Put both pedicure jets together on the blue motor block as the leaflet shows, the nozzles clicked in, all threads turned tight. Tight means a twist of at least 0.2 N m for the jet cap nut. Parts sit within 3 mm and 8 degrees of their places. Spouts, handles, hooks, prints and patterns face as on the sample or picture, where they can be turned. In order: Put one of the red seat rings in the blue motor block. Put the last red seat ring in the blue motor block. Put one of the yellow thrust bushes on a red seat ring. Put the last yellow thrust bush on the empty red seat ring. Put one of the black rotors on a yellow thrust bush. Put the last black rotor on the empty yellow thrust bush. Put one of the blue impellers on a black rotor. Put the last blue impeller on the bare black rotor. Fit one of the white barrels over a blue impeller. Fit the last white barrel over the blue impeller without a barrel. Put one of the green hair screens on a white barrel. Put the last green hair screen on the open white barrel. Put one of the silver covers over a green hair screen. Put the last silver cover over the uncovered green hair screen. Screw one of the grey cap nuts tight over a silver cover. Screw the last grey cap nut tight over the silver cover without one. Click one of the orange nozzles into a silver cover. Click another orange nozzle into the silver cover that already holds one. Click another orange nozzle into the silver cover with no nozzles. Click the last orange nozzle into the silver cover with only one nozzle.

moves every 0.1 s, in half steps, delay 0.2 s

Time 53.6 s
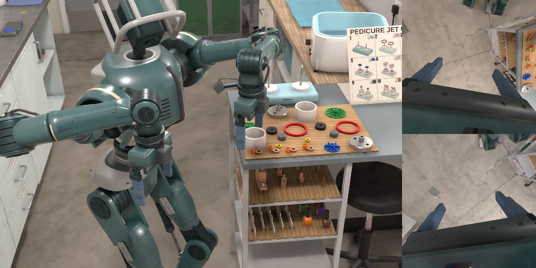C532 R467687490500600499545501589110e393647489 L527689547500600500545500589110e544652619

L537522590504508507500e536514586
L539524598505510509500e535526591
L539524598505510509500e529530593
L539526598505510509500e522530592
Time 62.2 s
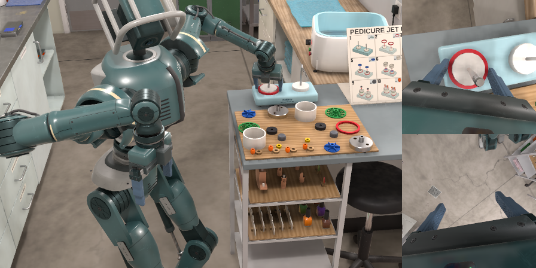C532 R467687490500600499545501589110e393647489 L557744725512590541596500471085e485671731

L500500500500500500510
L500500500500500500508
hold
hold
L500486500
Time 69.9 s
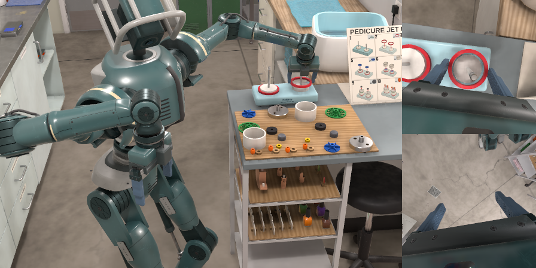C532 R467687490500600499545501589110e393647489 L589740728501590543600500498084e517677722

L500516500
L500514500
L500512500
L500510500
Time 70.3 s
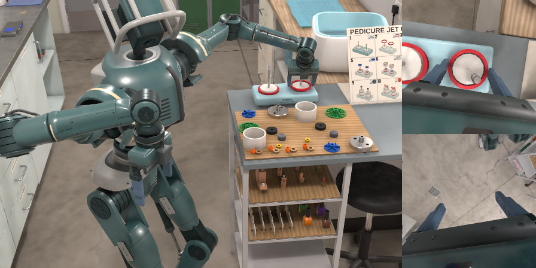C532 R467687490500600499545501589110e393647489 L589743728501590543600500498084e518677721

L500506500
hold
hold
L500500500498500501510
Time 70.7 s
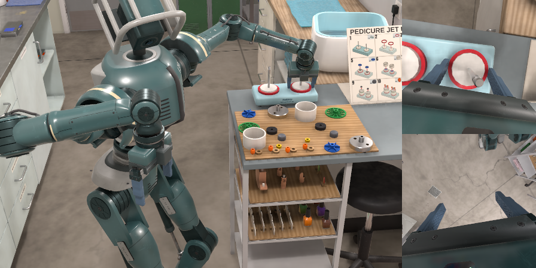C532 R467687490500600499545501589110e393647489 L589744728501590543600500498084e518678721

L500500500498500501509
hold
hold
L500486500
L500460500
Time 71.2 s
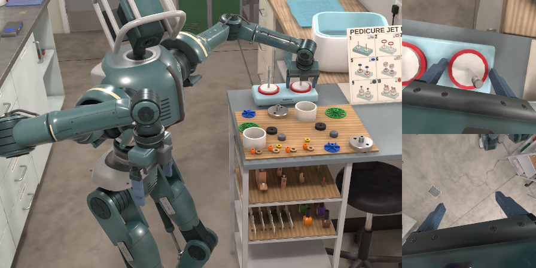C532 R467687490500600499545501589110e393647489 L589744728500591542600501498093e518678721

L500430500
L500406500
L501400486502500499500
L499416456
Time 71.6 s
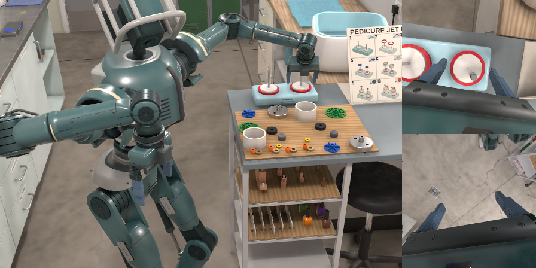C532 R467687490500600499545501589110e393647489 L589734728501591542600500498093e516676722

L497446427500500500460
L495480404500500500460
L495506393500500500460
L495518388501500502460
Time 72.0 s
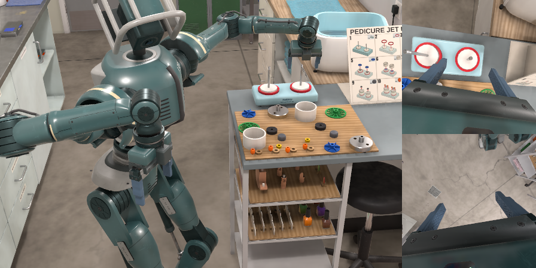C532 R467687490500600499545501589110e393647489 L589719717501591542600500498085e519676720

Re500500500 L494522387498500501460e545506470
L493522389498500501466
L494520391
L496524390
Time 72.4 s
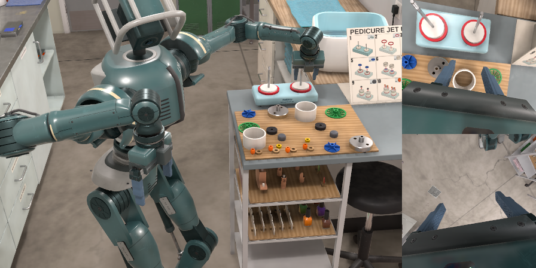C532 R467687490500600499545501589110e393647489 L587722693501591542600500497049e529678714

L496524390
L493524389
L493530394e548514440
L495540397e546504437
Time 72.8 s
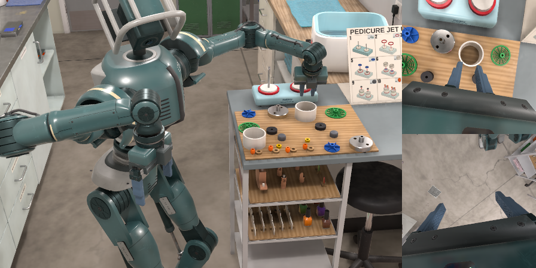C532 R467687490500600499545501589110e393647489 L586726672501591542600500497028e537681706

L496556406e541496437
L497572422e533508442
L498576447e520522457
L499566475e508522479
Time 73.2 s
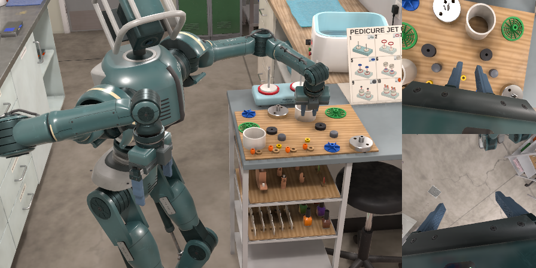C532 R467687490500600499545501589110e393647489 L585737648501591542600500497028e548683689

L499542491
L499518498
hold
hold
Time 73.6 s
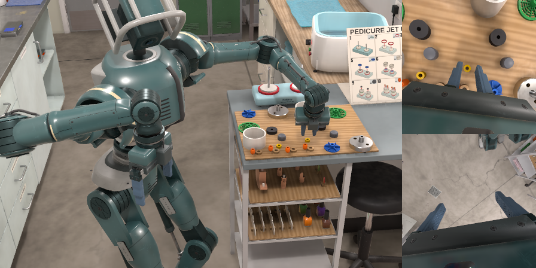C532 R467687490500600499545501589110e393647489 L584749643501591542600500497028e550687685

hold
hold
L498510501
L498522501
L498526501
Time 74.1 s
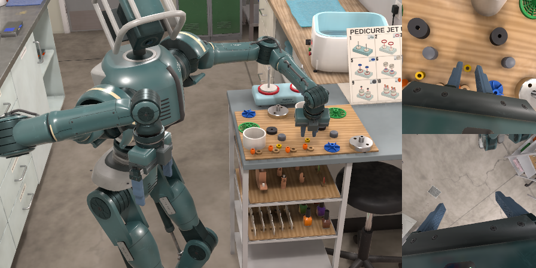C532 R467687490500600499545501589110e393647489 L584749643501591542600500497028e550687685

L499520498
L500510500
L500504500
hold
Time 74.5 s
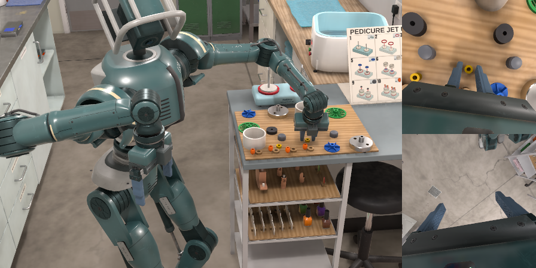C532 R467687490500600499545501589110e393647489 L584754643501591542600500497028e550688685

L500500500499500498484
hold
L500500500500500500500
hold
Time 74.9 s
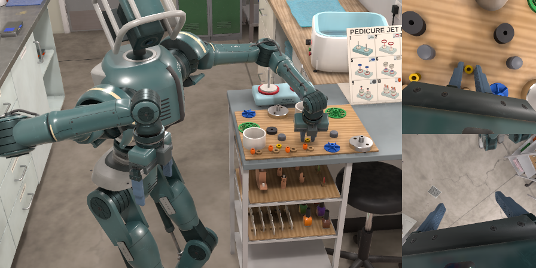C532 R467687490500600499545501589110e393647489 L584754643502591542600499497017e549688685

hold
L500500500500500500496
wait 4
L500482500
L499462503
L497434511
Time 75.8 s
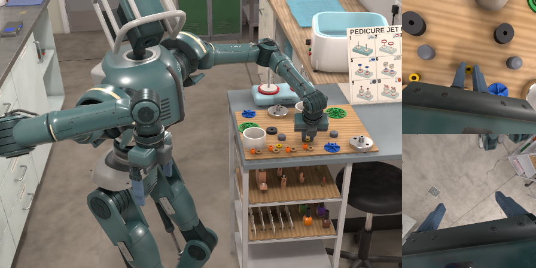C532 R467687490500600499545501589110e393647489 L584753643501591542600500497016e549688685

L493418523
L486414542
L480422559
L473434575
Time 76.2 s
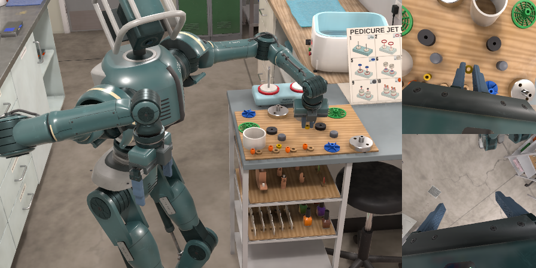C532 R467687490500600499545501589110e393647489 L582737648502591542600499497016e547682691

L470450584
L469460592
L469470594
L467472595
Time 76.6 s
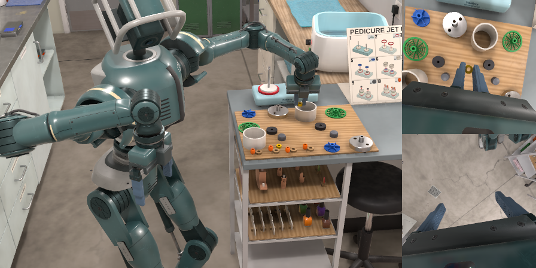C532 R467687490500600499545501589110e393647489 L577726663502591542600499497016e540679703

L467474595
L467474595
L468474597
L468472597
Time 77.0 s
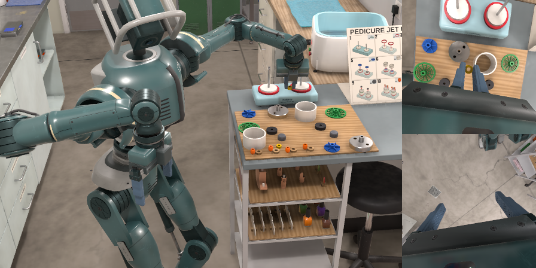C532 R467687490500600499545501589110e393647489 L570719686502591542600500497016e521676720

L467474595e423500536
L466476598e419502529
Re500500500 L465482596e419488524
L468490593e421468516
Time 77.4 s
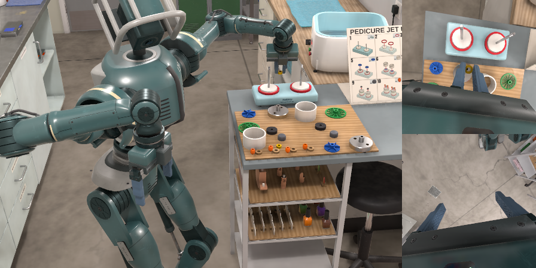C532 R467687490500600499545501589110e393647489 L563714707501591542600500497016e503676728

L471500583e426456510
L481514554e454460502
L492522529e477476500
L497516511
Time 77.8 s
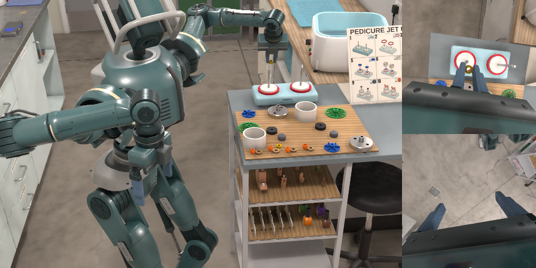C532 R467687490500600499545501589110e393647489 L557714724501591542600500497016e488668731

L499506503
hold
hold
L502504499
L502510499
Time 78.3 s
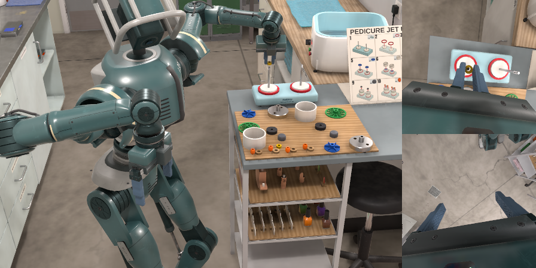C532 R467687490500600499545501589110e393647489 L557716725501591542600500497016e487667731

L500516500
L499520498
L497532499
L500548500
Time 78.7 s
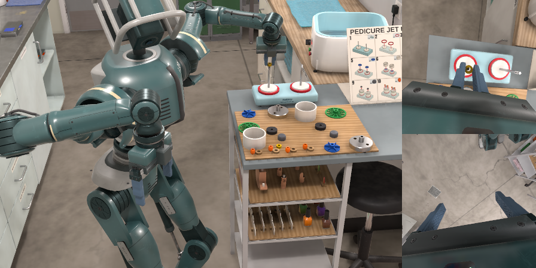C532 R467687490500600499545501589110e393647489 L557718725501591542600500497016e487667731

L500564500
L500574500500500500505
L500574500
L500564500e513508499
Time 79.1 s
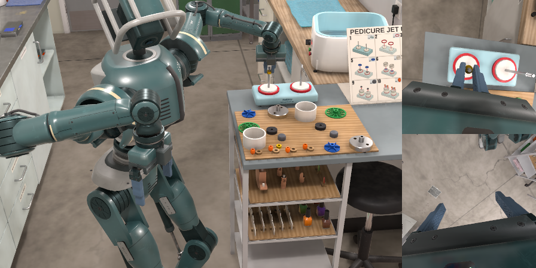C532 R467687490500600499545501589110e393647489 L557727725501591542600500497016e488667731

L500540500
L499518498
L499506498
hold
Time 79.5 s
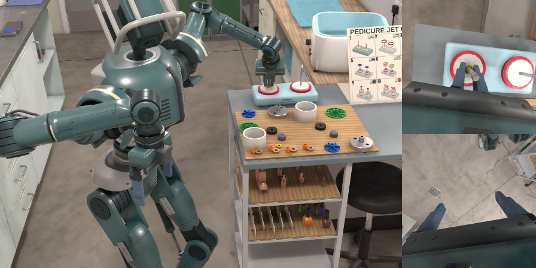C532 R467687490500600499545501589110e393648489 L557741725501591542600500497016e491668730

hold
L500502500498500501510
L500502500498500501509
hold
hold
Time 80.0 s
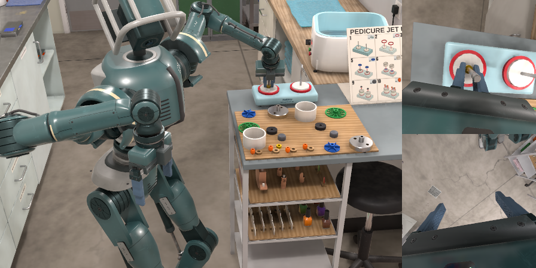C532 R467687490500600499545501589110e393648489 L557741725501591542600500497023e491668730

L500486500
L500462500
L500436500
L500414500
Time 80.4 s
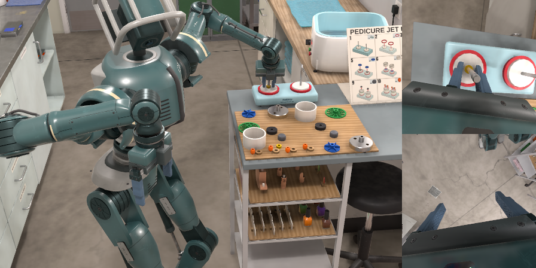C532 R467687490500600499545501589110e393648489 L557739725501591542600500497025e490668730

L501412483e494502501
L502428454e516510499
L503458425503502501503e540516496
L502486405
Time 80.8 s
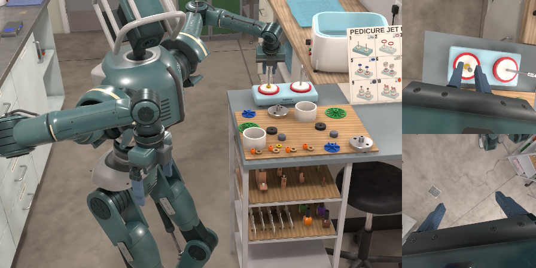C532 R467687490500600499545501589110e393647489 L557722722501591542600500497025e489668730

L503504397500504500500
L503514395
L502520396
L502520396501502502500
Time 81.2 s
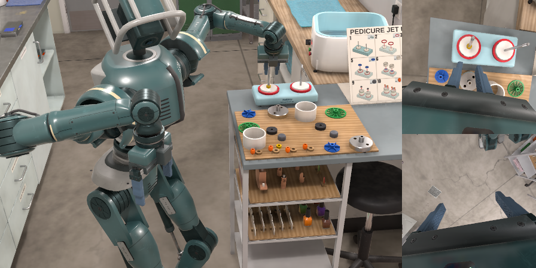C532 R467687490500600499545501589110e393647489 L557719702502591542600500495028e502671728

L503520397
L503520397498504501500
L503520397
Re500500500 L502518400500502500500e583514440
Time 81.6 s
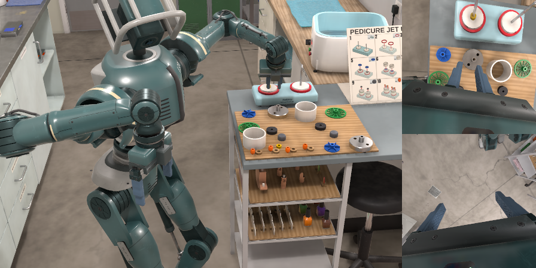C532 R467687490500600499545501589110e393647489 L557724680502590543600500494028e521677720

L503518402500502500500e582498431
L505520401e576498425
L502530400498504501500e570502419
L501540403e564494416
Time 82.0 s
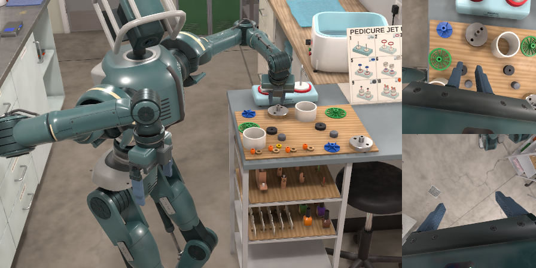C532 R467687490500600499545501589110e393647489 L558727661503590543600500492028e534679709

L501552415500502500500e554486420
L503568432499502498500e540498431
L501574452
L500562477498502501500
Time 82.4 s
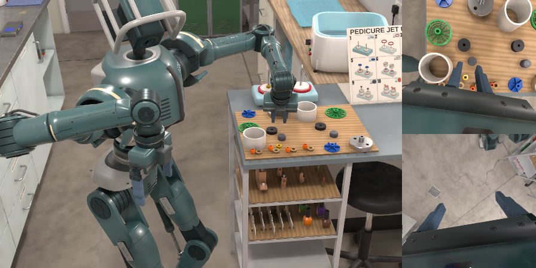C532 R467687490500600499545501589110e393648489 L558737639504590543600501490028e549678688

L499540491
hold
L500504500
hold
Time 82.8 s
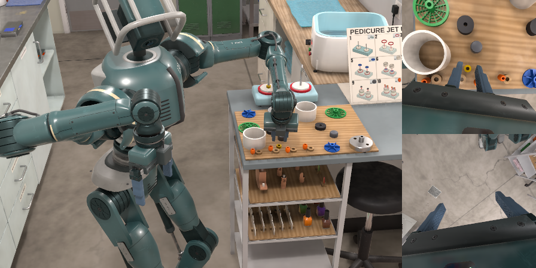C532 R467687490500600499545501589110e393648489 L558749634504590542599501489028e551682683

hold
L500510500
L498522501
L498524501
L500520500
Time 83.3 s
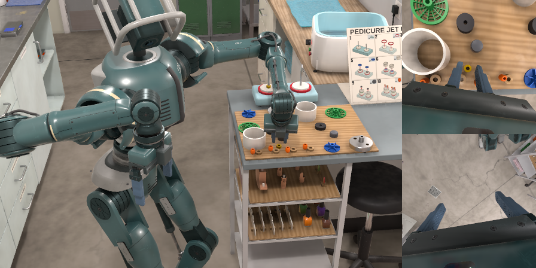C532 R467687490500600499545501589110e393648489 L558750634504591542599501489028e551683683

L500512500
hold
hold
L500500500500500500484
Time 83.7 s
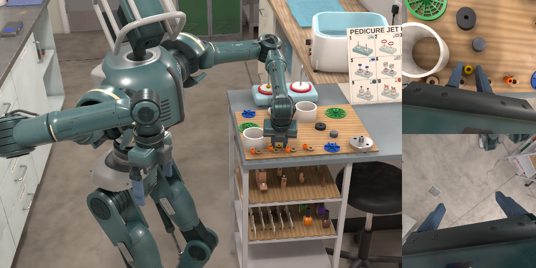C532 R467687490500600499545501589110e393648489 L558754634504591542599501489028e551684683

hold
hold
hold
hold
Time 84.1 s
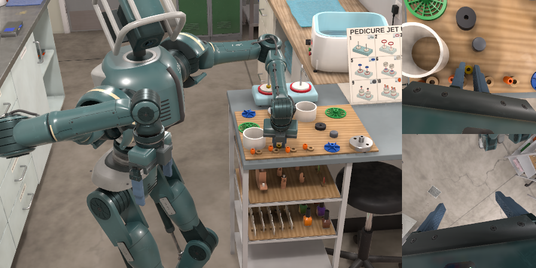C532 R467687490500600499545501589110e393648489 L558754634504591542599501489017e551684683

hold
L500482500
L501460502
L505434511
L507418524502498499500
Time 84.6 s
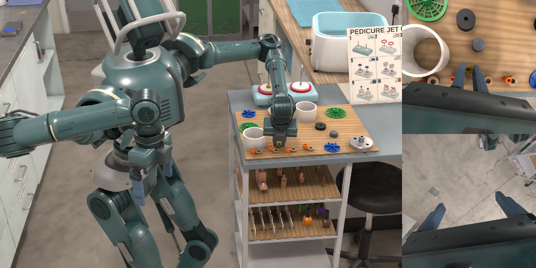C532 R467687490500600499545501589110e393648489 L558750634504591542599501489017e551683684

L515416543
L520422563500498500500
L525438579500496500500e458472566
L528452588
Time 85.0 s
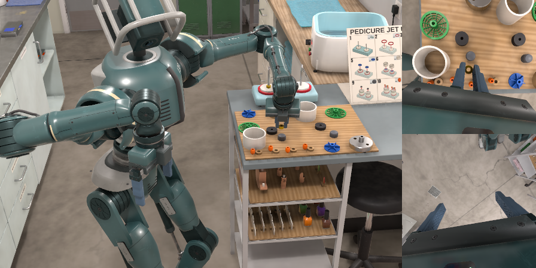C532 R467687490500600499545501589110e393648489 L561733643504591542599500490017e546676693

L532464593
L532472598502498499500
L533476599502496499500
L532476598
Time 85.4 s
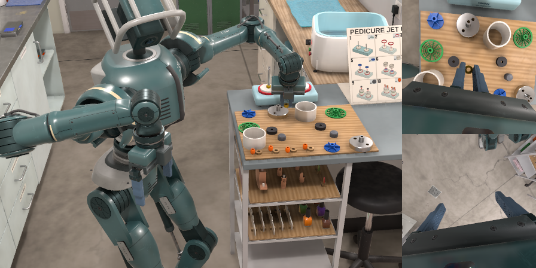C532 R467687490500600499545501589110e393647489 L567724662503591542600500492017e535674708

L532476598500498500500
L531476596
L532476598502498499500
L532476598502498499500
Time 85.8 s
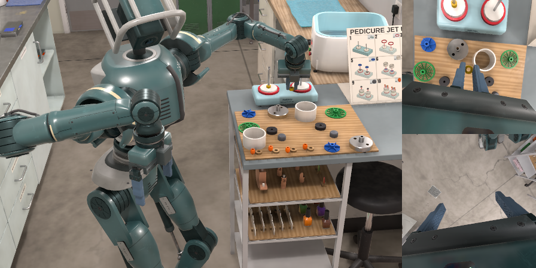C532 R467687490500600499545501589110e393647489 L574719683502591542600500494017e525675717

L532476598502498499500
L532478598502498499500
L532478598502498499500
L533482595502498499500
